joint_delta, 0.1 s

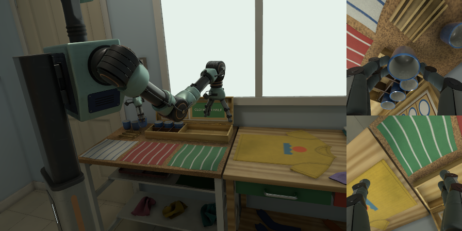R joints 44 -14 71 -11 -116 -85, 607 -129 205, 0 0 -100, 0 100 0, 126, tips 0 -75 146, 12 74 147, -12 74 147. L joints 14 36 93 38 -102 -118, 497 424 121, 9 -4 -100, 50 87 1, 51, tips 0 35 145, 12 -33 146, -12 -33 147. Torso joints 784. Base. Camera -257 -913 599, 57 76 -30, 77 -62 -10

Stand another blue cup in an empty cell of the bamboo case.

R501500499500501500500 L522439506442466518485t500485497i500512498m500512498 B500500500
